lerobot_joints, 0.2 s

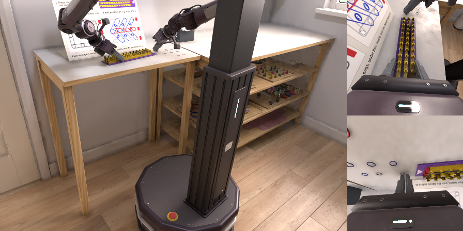R joints -12 19 -35 86 22 -30 25, 440 -157 819, 67 -1 -74, 1 100 0, 3. L joints 20 16 -20 44 -69 -13 153, 434 87 820, 0 -73 -68, -100 0 0, 50. Torso joints 922. Base. Camera -565 760 1216, 58 -63 -51, -71 -70 7
{"right_j1.pos": -12.1, "right_j2.pos": 19.1, "right_j3.pos": -35.5, "right_j4.pos": 85.8, "right_j5.pos": 21.6, "right_j6.pos": -29.7, "right_j7.pos": 25.3, "right_grip.pos": 2, "left_j1.pos": 19.9, "left_j2.pos": 16.1, "left_j3.pos": -19.5, "left_j4.pos": 43.7, "left_j5.pos": -68.9, "left_j6.pos": -13.1, "left_j7.pos": 153.0, "left_grip.pos": 46, "t1.pos": 922.2, "forward.pos": 0.0, "left.pos": 0.0, "turn_left.pos": 0.0}

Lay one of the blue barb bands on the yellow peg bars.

{"right_j1.pos": -12.0, "right_j2.pos": 19.1, "right_j3.pos": -35.4, "right_j4.pos": 85.8, "right_j5.pos": 21.5, "right_j6.pos": -29.9, "right_j7.pos": 25.3, "right_grip.pos": 9, "left_j1.pos": 19.6, "left_j2.pos": 15.7, "left_j3.pos": -20.3, "left_j4.pos": 42.8, "left_j5.pos": -67.2, "left_j6.pos": -13.7, "left_j7.pos": 152.2, "left_grip.pos": 45, "t1.pos": 921.3, "forward.pos": 0.0, "left.pos": 0.0, "turn_left.pos": 0.0}
